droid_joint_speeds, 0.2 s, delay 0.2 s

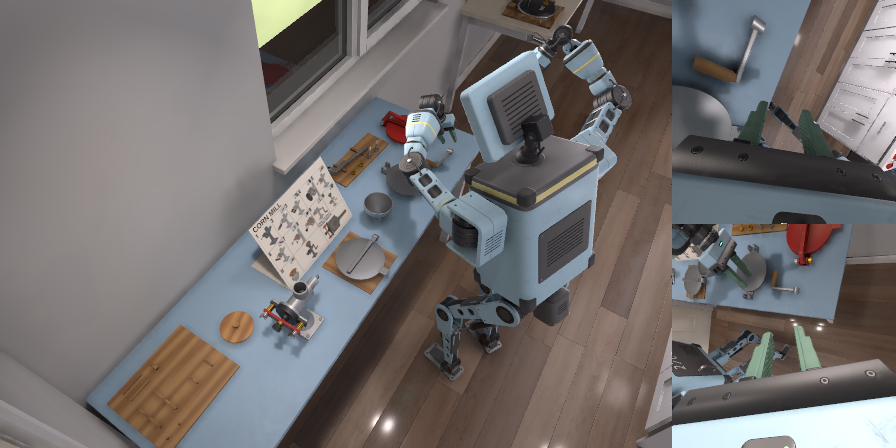R joints 124 76 -72 88 -59 97 -17, 467 -426 387, 19 54 -82, 66 -69 -30, 28. L joints 100 -7 -65 53 -89 92 4, 508 -132 191, -29 -39 -87, -74 -49 47, 42. Torso joints 443. Base. Camera -450 1073 1561, 50 -33 -80, -57 -82 -1

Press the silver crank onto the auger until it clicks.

[0.00, 0.00, 0.00, -0.01, 0.00, 0.00, -0.01, 0.75, 0.00, -0.02, 0.00, -0.03, 0.00, 0.00, -0.01, 0.62, 0.000, -0.008, -0.057, -0.09]
